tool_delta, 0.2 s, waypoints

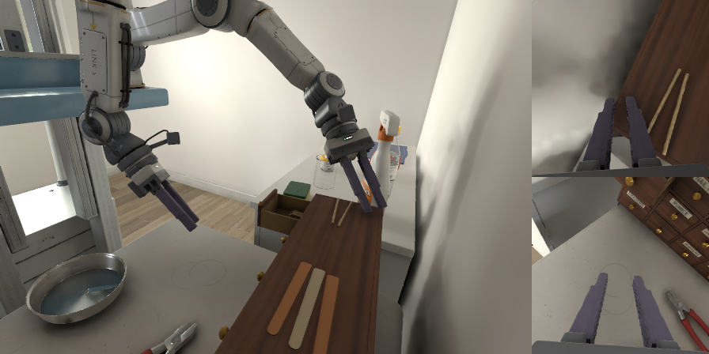R -139 300 465, 64 76 -11, 14 -26 -96, 34. L 204 219 420, 34 72 -60, -93 34 -12, 15. Camera 413, 2 39 92, 100 -5 0

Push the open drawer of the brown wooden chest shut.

R545485515487508522500 L495505507499499500501
